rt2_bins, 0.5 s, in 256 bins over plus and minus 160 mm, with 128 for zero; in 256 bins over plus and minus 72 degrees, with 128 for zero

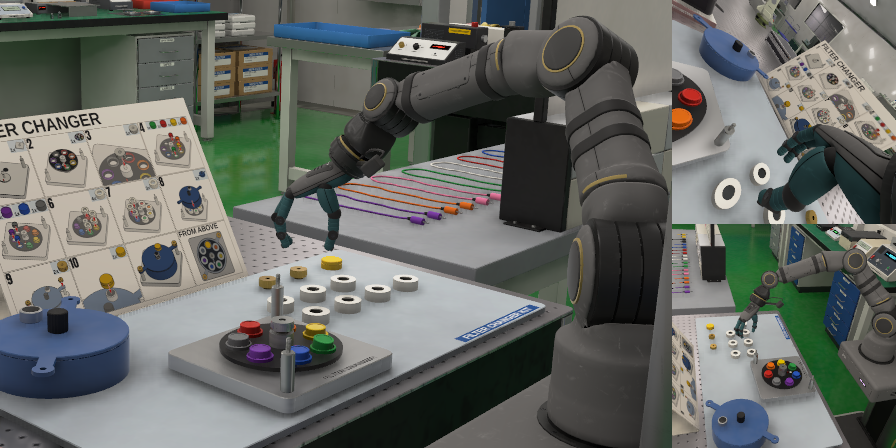R 577 -133 122, 0 0 -100, 89 45 0, 46, tips 13 10 105, 20 69 105, 6 68 105. Base. Camera -357 995 537, 60 -76 -26, -78 -63 4

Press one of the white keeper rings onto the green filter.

0 152 53 101 128 128 110 109 128 128 128 128 128 128 128 128 128 128 128 128
